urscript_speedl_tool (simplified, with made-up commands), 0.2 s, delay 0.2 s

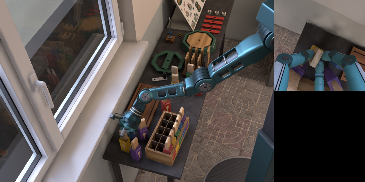R -187 1379 1013, -40 91 10, 41 8 91, 15, tips 0 -21 153, 11 7 151, -11 6 151. Base. Camera 1527, -7 73 68, 100 9 0

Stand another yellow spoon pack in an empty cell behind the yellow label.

speedl(in_tool([0.071, -0.016, -0.160, 0.00, 0.00, 0.00]), a=5)
rq_move(255)
set_thumb([0.000, 0.000, 0.000])
set_index([0.004, -0.005, -0.001])
set_middle([-0.008, -0.006, -0.001])
set_base([0.000, 0.000, 0.00])
